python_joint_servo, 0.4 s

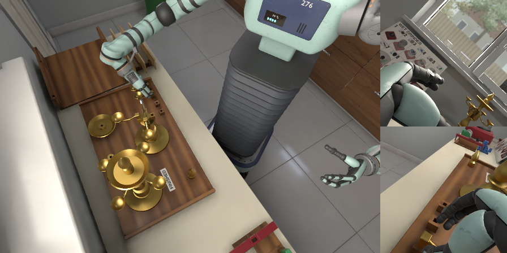R joints 16 48 -1 74 128 -114 -19, 383 -384 73, -36 21 -91, 51 86 0, 34, tips 12 17 104, 18 63 105, 3 63 105. L joints -2 74 -25 106 20 42 108, 415 291 250, 17 -98 9, -98 -18 -9, 81, tips 13 10 103, 18 -89 104, 3 -89 105. Torso joints 285. Camera 807 71 829, -43 -24 -87, -53 85 2
right.servo_j([0.281, 0.835, -0.011, 1.299, 2.237, -1.990, -0.323])
right.gripper.move(0.034)
right.move_thumb(0.012, 0.017, 0.104)
right.move_index(0.018, 0.063, 0.105)
right.move_middle(0.003, 0.063, 0.105)
left.servo_j([-0.034, 1.284, -0.438, 1.853, 0.345, 0.738, 1.877])
left.gripper.move(0.081)
left.move_thumb(0.013, 0.010, 0.103)
left.move_index(0.018, -0.089, 0.104)
left.move_middle(0.003, -0.089, 0.105)
torso.move(0.285)

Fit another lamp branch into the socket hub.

right.servo_j([0.282, 0.827, -0.015, 1.289, 2.230, -1.992, -0.337])
right.gripper.move(0.028)
right.move_thumb(0.013, 0.022, 0.104)
right.move_index(0.018, 0.059, 0.105)
right.move_middle(0.003, 0.059, 0.105)
